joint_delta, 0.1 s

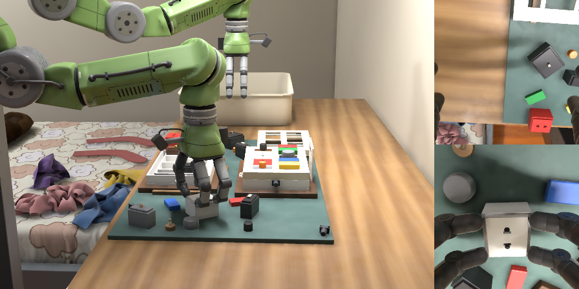R joints -7 -27 52 74 138 123 25, 412 -157 36, -1 0 -100, -49 87 0, 38, tips 18 -27 132, 18 27 131, -18 27 131, -18 -26 131. L joints 25 -10 67 52 54 -140 119, 471 381 150, 0 0 -100, 0 -100 0, 126, tips 18 74 147, 18 -74 147, -18 -74 147, -18 74 147. Torso joints 777. Base. Camera 495 -1186 430, -5 96 -27, 100 5 -2

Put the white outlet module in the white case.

R499500499499500500501485t500504497i500493497m500493497r500507496 B500500500
